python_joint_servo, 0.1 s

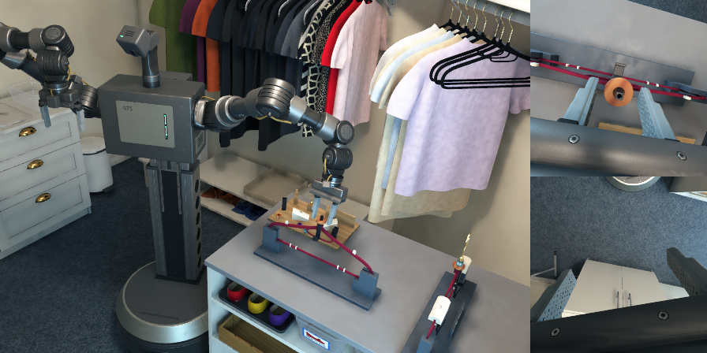R joints 143 32 -89 127 -83 53 -171, 336 -191 461, 0 0 -100, 0 100 0, 110. L joints 129 34 103 94 67 22 -62, 346 679 237, 25 -12 -96, -42 -91 0, 48. Torso joints 750. Base. Camera 1605 664 1111, -85 -12 -51, -17 98 4
right.servo_j([2.500, 0.562, -1.554, 2.224, -1.457, 0.931, -2.984])
right.gripper.move(0.110)
left.servo_j([2.244, 0.592, 1.806, 1.635, 1.174, 0.387, -1.083])
left.gripper.move(0.048)
torso.move(0.750)
base.move(0.000, 0.000, 0.000)

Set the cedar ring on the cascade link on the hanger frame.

pass
